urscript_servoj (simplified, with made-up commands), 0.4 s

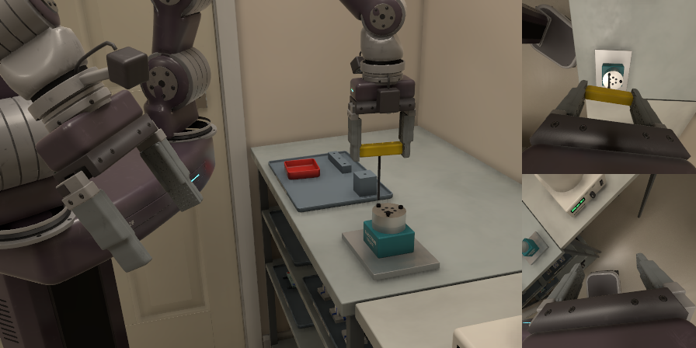R joints 27 -19 7 144 38 30 119, 322 -245 280, 47 11 -87, 8 -99 -8, 94. L joints 7 12 23 100 0 45 -69, 426 232 193, -1 0 -100, 88 47 -1, 75. Torso joints 696. Base. Camera 601 -594 503, -41 83 -38, 91 41 -7
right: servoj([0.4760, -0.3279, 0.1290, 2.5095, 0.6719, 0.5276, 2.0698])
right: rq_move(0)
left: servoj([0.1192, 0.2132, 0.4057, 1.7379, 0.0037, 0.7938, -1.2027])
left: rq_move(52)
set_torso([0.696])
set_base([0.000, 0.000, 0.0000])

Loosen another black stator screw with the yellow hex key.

left: servoj([0.1190, 0.2145, 0.4063, 1.7332, 0.0040, 0.7951, -2.0833])
left: rq_move(79)
set_base([0.000, 0.000, -0.0001])
